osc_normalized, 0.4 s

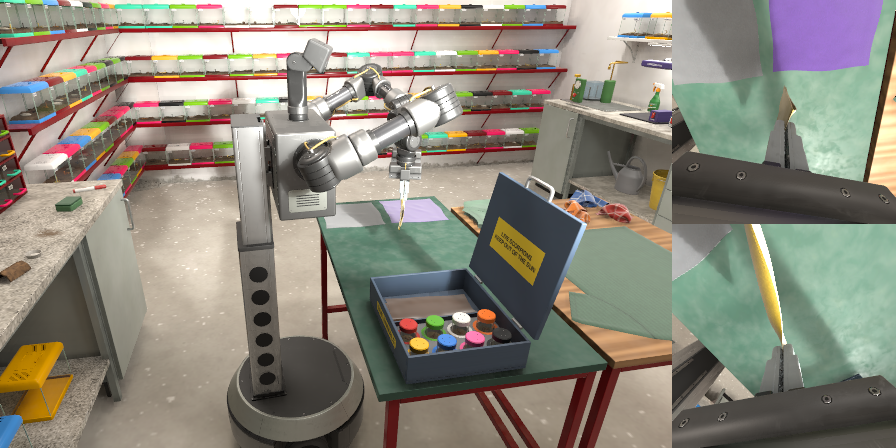R 416 -14 214, 0 -1 -100, 93 -37 0, 2. L 485 159 214, -1 0 -100, 93 -38 0, 2. Base. Camera -151 -1425 799, 20 89 -42, 98 -22 0

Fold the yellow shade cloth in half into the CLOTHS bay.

[0.002, -0.005, -0.001, 0.000, 0.000, 0.000, 0.99, 0.001, -0.007, -0.002, 0.000, 0.000, 0.000, 0.98, 0.000, 0.000, -0.243]
